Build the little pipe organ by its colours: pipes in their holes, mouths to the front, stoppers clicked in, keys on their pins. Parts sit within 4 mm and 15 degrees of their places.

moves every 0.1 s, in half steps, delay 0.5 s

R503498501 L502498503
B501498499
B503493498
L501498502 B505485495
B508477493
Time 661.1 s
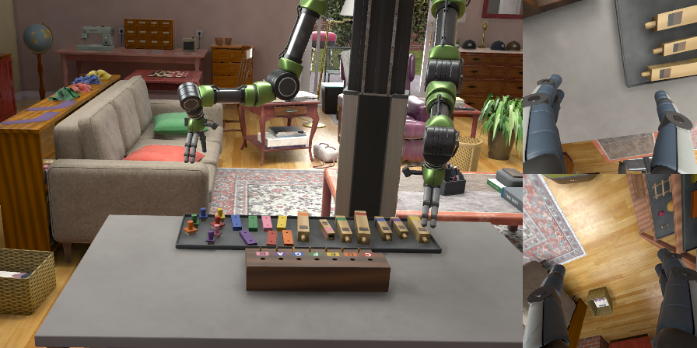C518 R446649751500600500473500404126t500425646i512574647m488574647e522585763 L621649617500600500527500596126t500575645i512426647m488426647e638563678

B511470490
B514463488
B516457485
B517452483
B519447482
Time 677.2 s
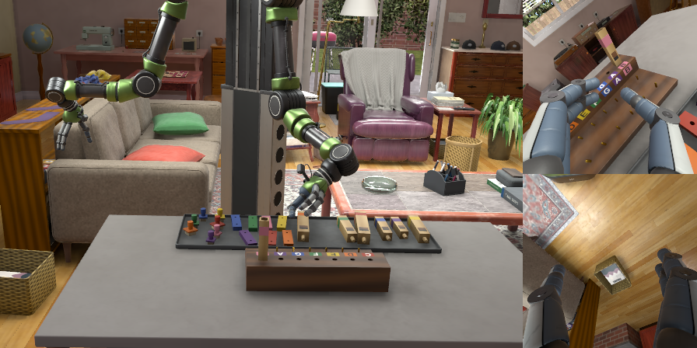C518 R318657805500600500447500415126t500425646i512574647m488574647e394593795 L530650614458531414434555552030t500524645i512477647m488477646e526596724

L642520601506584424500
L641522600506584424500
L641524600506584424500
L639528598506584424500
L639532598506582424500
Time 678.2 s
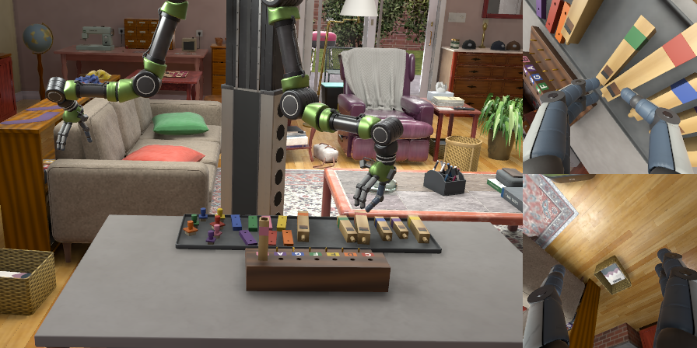C518 R318657805500600500447500415126t500425646i512574647m488574647e394593795 L584659655456586473566551555030t500524645i512477647m488477646e535594721

hold
hold
hold
hold
L502500501
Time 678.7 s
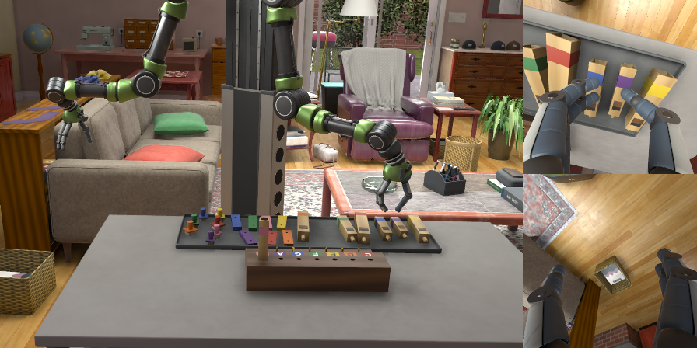C518 R318657805500600500447500415126t500425646i512574647m488574647e394593795 L610667674493599490599508511030t500524645i512477647m488477646e529596729

hold
hold
hold
L503500503
hold
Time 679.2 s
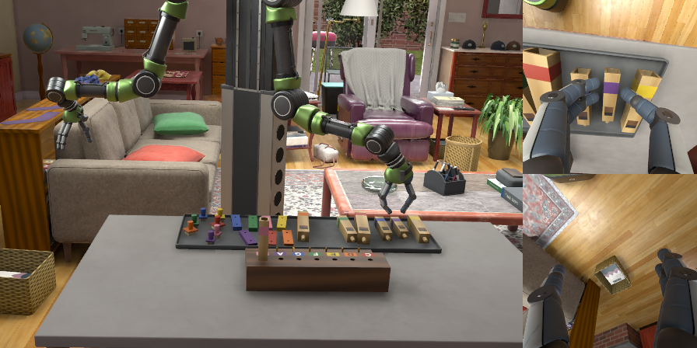C518 R318657805500600500447500415126t500425646i512574647m488574647e394593795 L613669676500600491600500503030t500524645i512477647m488477646e528597730

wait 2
L503512500
L506526499500498500500
L506538499
L504540501
L507534501
L507526501
L507516501
hold
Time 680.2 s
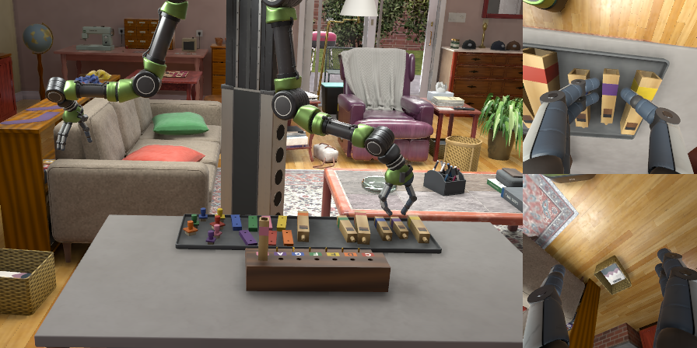C518 R318657805500600500447500415126t500425646i512574647m488574647e394593795 L614671675500600491600500503030t500524645i512477647m488477646e528596730

hold
hold
hold
L502502501t500496500i500505500m500505500
hold
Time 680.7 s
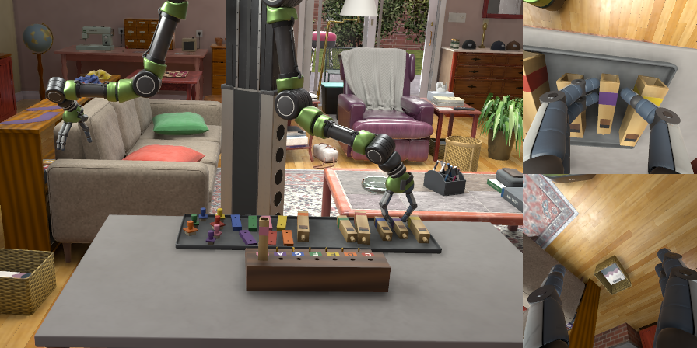C518 R318657805500600500447500415126t500425646i512574647m488574647e394593795 L615677675500600491600500504030t500524645i512477647m488477646e530596728

Lt500496500
L502498501t500497499i500503499m500502499
L500488503t500489496i500508497m500508497
L497472500500498500500t500482492i500514494m500514494
L488448490499488510500t500481491i500515494m500515494
L469428474499476523500t500481492i500515494m500516494
L445420451498458543500t500482493i500516494
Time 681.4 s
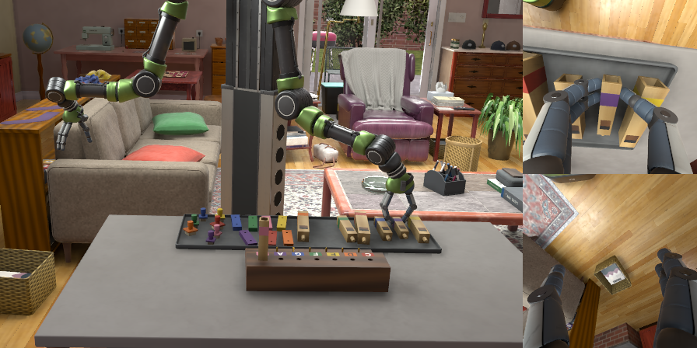C518 R318657805500600500447500415126t500425646i512574647m488574647e394593795 L615677675500600491600500504024t500522645i512481647m488480647e531596728

L420422430498442558500
L400428414496432570500
L389434405497426576500
L385438401497424578500
L383442400497424581500
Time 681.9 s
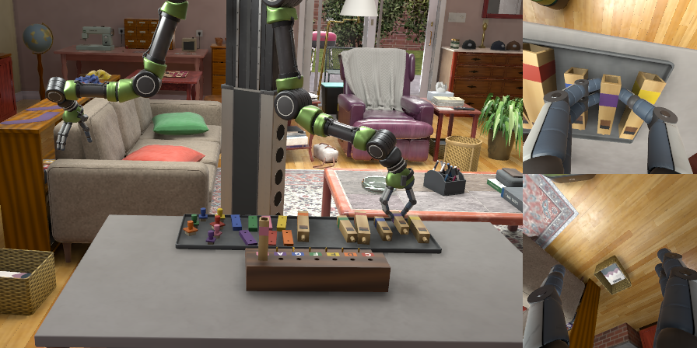C518 R318657805500600500447500415126t500425646i512574647m488574647e394593795 L613671674497600491600504508020t500519644i512482646m488481646e530596728

L382444401497422581500
L382448401497422581500
L379450401497422581500
L379452401497424581500
L378454400497424581500
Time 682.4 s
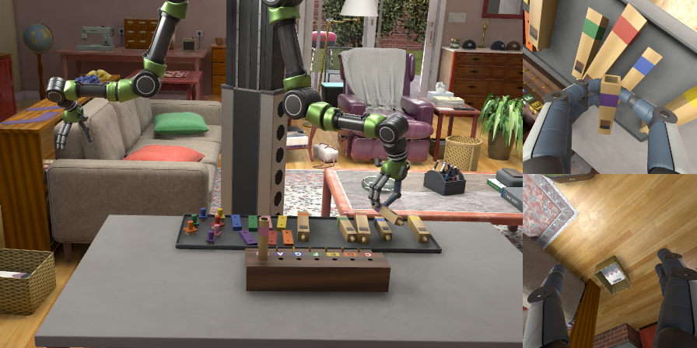C518 R318657805500600500447500415126t500425646i512574647m488574647e394593795 L597659661467592482582538542020t500519644i512482646m488481646e538593719

L378456400497424581500
L376458399497422581500
L376460396497422581500
L376460396496422583500
L375462393496422583500
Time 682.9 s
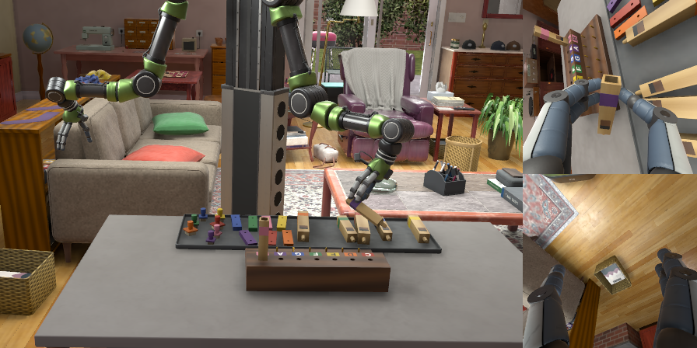C518 R318657805500600500447500415126t500425646i512574647m488574647e394593795 L574649641441567455524568569020t500519644i512482646m488481646e541591714

L377466392496422583500
L378468387496420583500
L382474386497420581500
L392480386497424578500
L413492404499436567500
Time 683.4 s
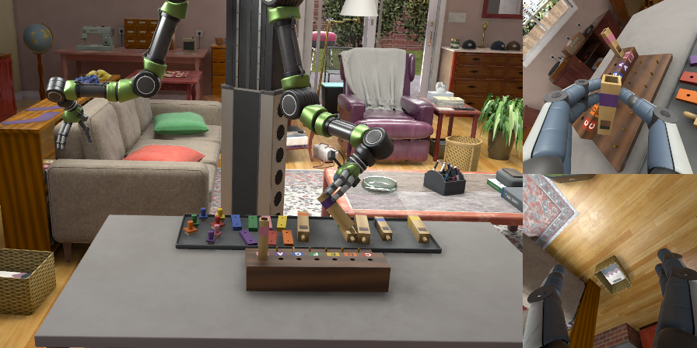C518 R318657805500600500447500415126t500425646i512574647m488574647e394593795 L548639617448532421448562559020t500519644i512482646m488481646e534594717

L438502425499450551500
L463506454501468533500
hold
hold
hold
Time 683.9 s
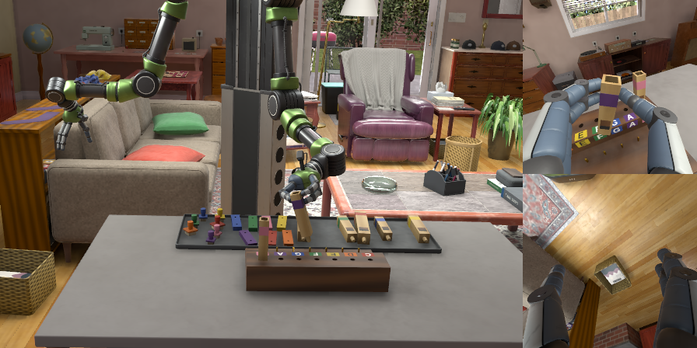C518 R318657805500600500447500415126t500425646i512574647m488574647e394593795 L525632595483510402405523519020t500519644i512482646m488481646e523596723

hold
L502500501
L501502498
L499506492500498503500
L497510482502496504500
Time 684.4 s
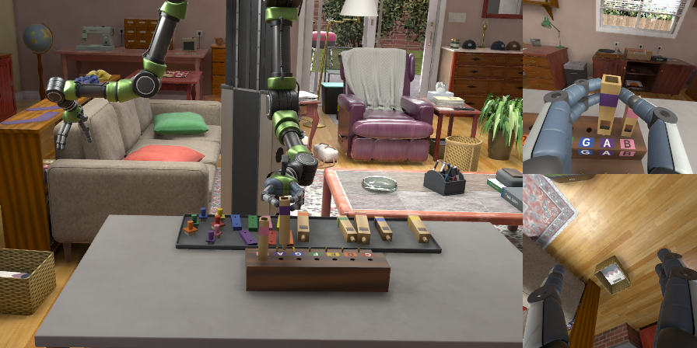C518 R318657805500600500447500415126t500425646i512574647m488574647e395593795 L518633585503509400400501497020t500519644i512482646m488481646e521596720

L495512475502494507500
L495514472503492505500
L497516479502494504500
L499518489
L501522496
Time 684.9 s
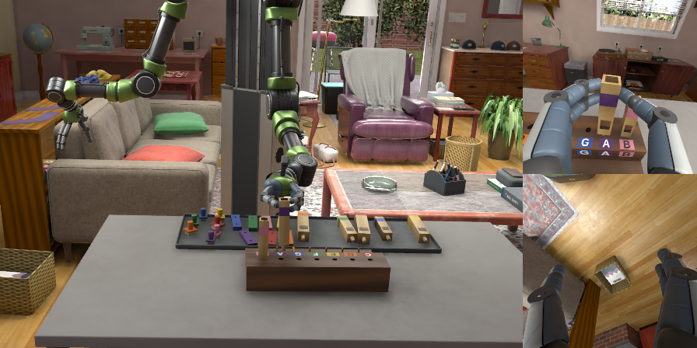C518 R318657805500600500447500415126t500425646i512574647m488574647e394593795 L517633584503509400400500497020t500519644i512482646m488481646e521596719

L503524500
L502528501500500503500
L503530503
hold
L502512501
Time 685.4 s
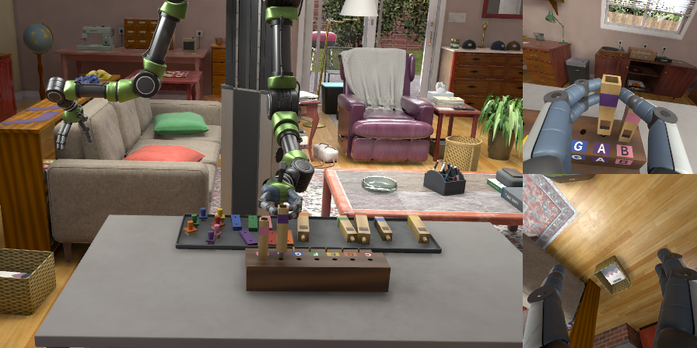C518 R318657805500600500447500415126t500425646i512574647m488574647e394593795 L516636580507510401400497493020t500519644i512482646m488481646e521594714

L502504501
hold
Lt500483494m500517494
hold
Lt500487496i500512496m500513496
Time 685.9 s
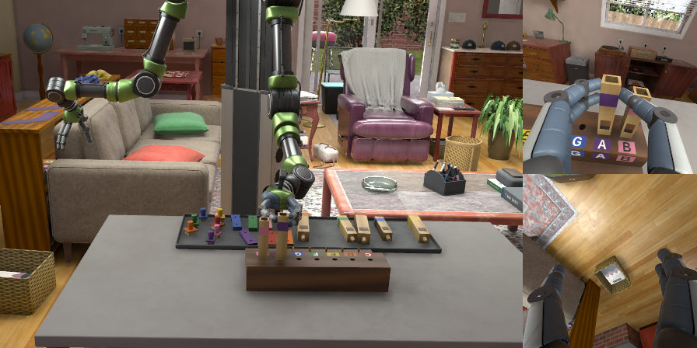C518 R318657805500600500447500415126t500425646i512574647m488574647e394593795 L517641580507510401400496493020t500519644i512482646m488481646e521593711

Lt500495499i500504499m500504499
L503500503t500500499i500499500m500499500
Lt500501499i500498500m500497500
L505500507t500502500i500498500
L503496513t500501500
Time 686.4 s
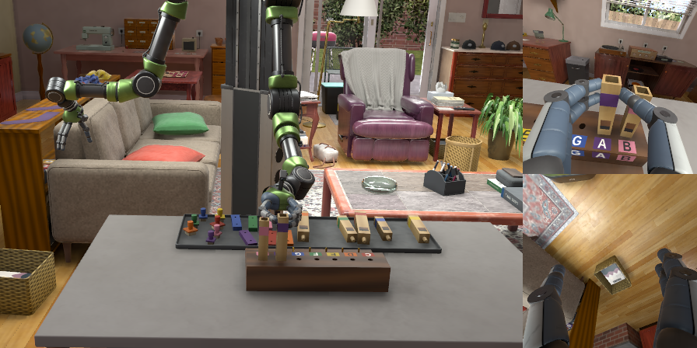C518 R318657805500600500447500415126t500425646i512574647m488574647e394593795 L517642580507511401400496493020t500519644i512482646m488482646e521593710

L505492522500502497500i500499500
L514488543499512486500
L530488564499526473500i500498500m500499500
L554496585500544453500t500501501i500498500m500498500
L578506597501558436500t500502501i500498500
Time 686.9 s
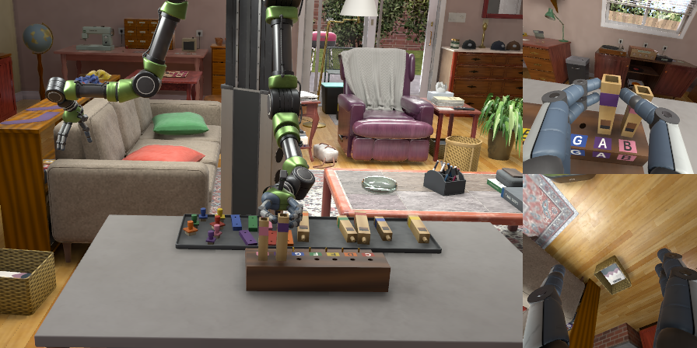C518 R318657805500600500447500415126t500425646i512574647m488574647e394593795 L517642580507511401400496493026t500522644i512480646m488479646e521593710

L596518601503568424500t500502501
L606526601504572420500i500499500
L611530601506574419500t500501500i500499500
L612530599506576419500
L614528598506576419500t500501500
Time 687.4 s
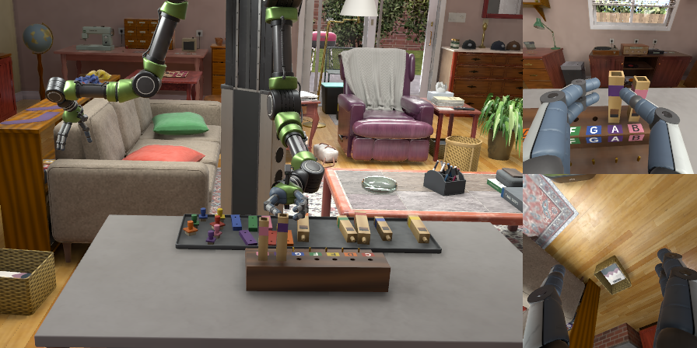C518 R318657805500600500447500415126t500425646i512574647m488574647e394593795 L521640590494510401401512507028t500523645i512478646m488477646e522595718

L612526596506576419500
L611526595506576419500
L610524592504576417500
L608524593504576417500
L606526591504576417500
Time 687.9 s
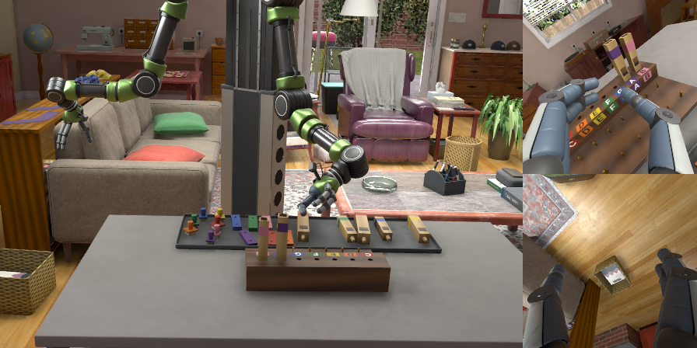C518 R318657805500600500447500415126t500425646i512574647m488574647e394593795 L539645608458524413433557548031t500524645i512476646m488477646e529595718

L605528590504576417500
L605528590504576417500
L603528589504578417500
L602530590504578417500
L602534590504578417500
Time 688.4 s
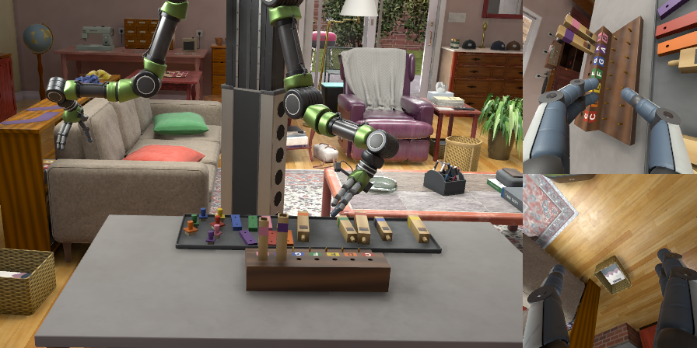C518 R318657805500600500447500415126t500425646i512574647m488574647e394593795 L560651627442554439500574567031t500525645i512476646m488477646e537592714

L600538589504576417500
L597542586502576416500
L591546581503574419500
L574542567502564432500
L556536552502550447500
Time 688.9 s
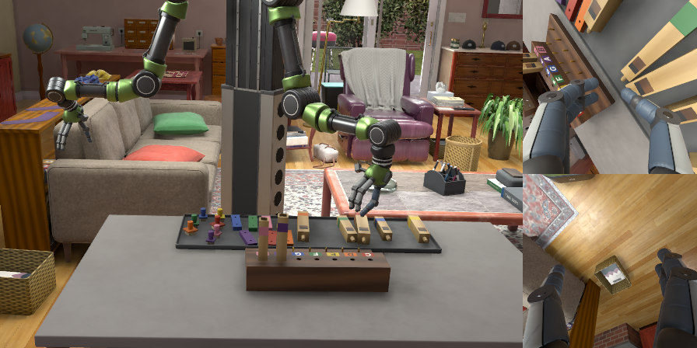C518 R318657805500600500447500415126t500425646i512574647m488574647e394593795 L577657642453581464560559554031t500525645i512476646m488477646e536593717

L534524531501532464500
hold
hold
hold
hold
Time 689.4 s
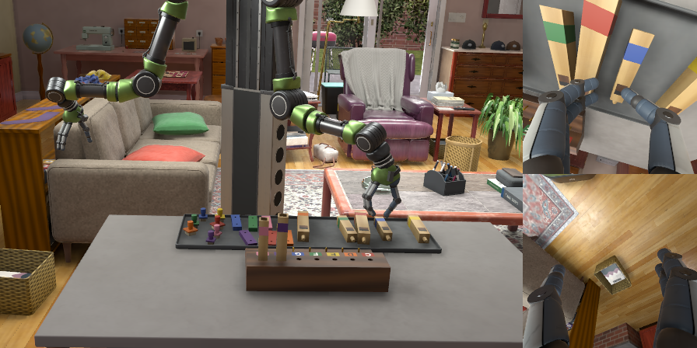C518 R318657805500600500447500415126t500425646i512574647m488574647e394593795 L596666659488597481598515516031t500525645i512476646m488477646e527596728

hold
L502516501t500503500i500497500m500497500
L503530503
L505540504i500498500
L507540504
L512534502
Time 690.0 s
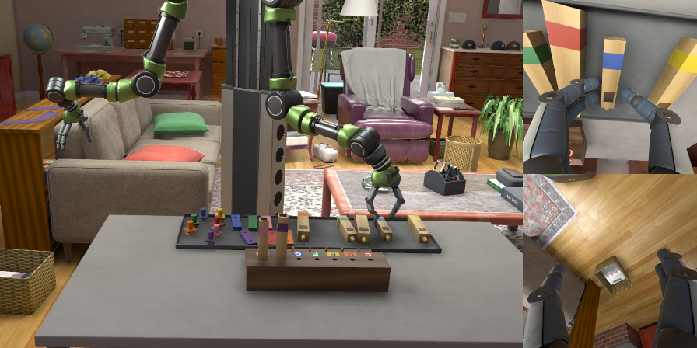C518 R318657805500600500447500415126t500425646i512574647m488574647e394593795 L601669663500598482600500502031t500525645i512476646m488477646e523597732

L514526502
L512516502
hold
hold
hold
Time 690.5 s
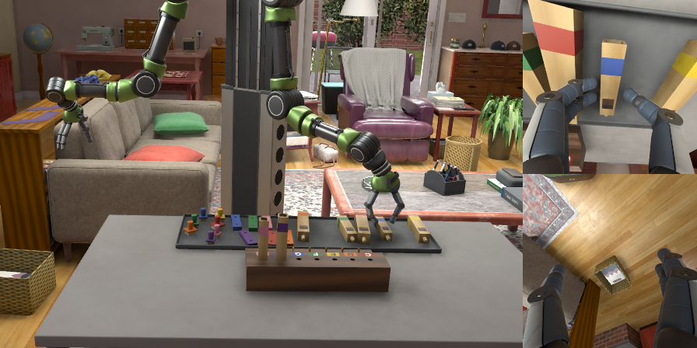C518 R318657805500600500447500415126t500425646i512574647m488574647e394593795 L601673663500598482600500502037t500528645i512474647m488474646e524597731

hold
L503500500t500496500i500505500m500504500
L503502500
Lt500496500i500505500m500504500
Lt500496500i500505500m500504500
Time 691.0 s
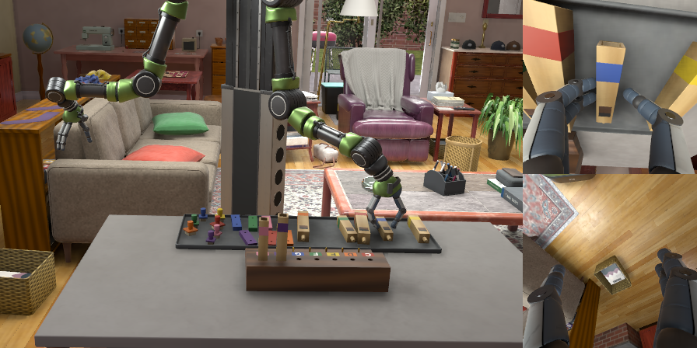C518 R318657805500600500447500415126t500425646i512574647m488574647e394593795 L602677663500598482600500502037t500528645i512474647m488474646e526597730

Lt500496500m500504500
L500498503t500498500m500501500
L500486503t500491497i500507497m500506498
L499472502500498503500t500483493i500513495m500512496
L491450489501490511500t500480492i500516494m500515495
L478434476501476524500t500481492i500516494m500516495
